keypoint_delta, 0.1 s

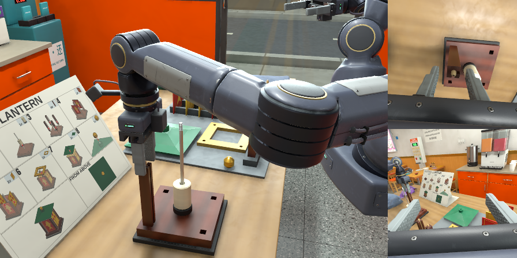R 317 184 1176, -95 7 -32, -32 2 95, 110. L -100 390 633, 0 100 0, 24 0 97, 44. Base. Camera 582, 0 45 89, 100 1 0

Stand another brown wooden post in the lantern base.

R500500500 L517472478484500503487499502
